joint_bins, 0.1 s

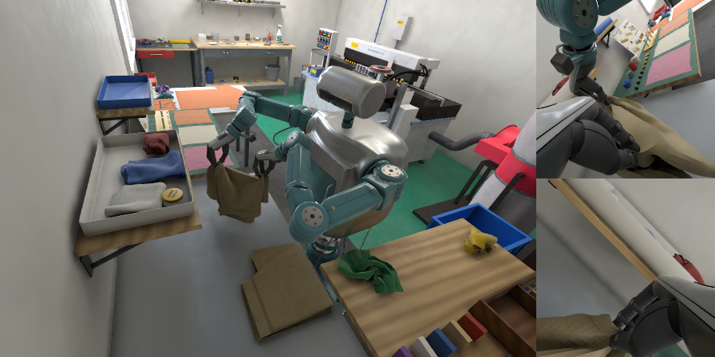R joints 100 54 -82 126 57 -82 70, 503 -192 283, 13 0 -99, 99 4 13, 1, tips 14 34 125, 22 51 126, 4 49 126. L joints 88 12 -70 129 54 -90 60, 350 -73 284, 8 -9 -99, -67 74 -12, 0, tips 11 -40 125, 21 -48 125, 1 -50 126. Torso joints 307. Base. Camera 678 664 860, -35 -73 -59, -92 38 7

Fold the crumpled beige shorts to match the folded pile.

133 123 126 130 128 123 138 0 128 128 128 128 128 128 128 128 128 128 140 135 131 138 133 116 0 128 128 128 128 128 128 128 128 128 129 128 128 128
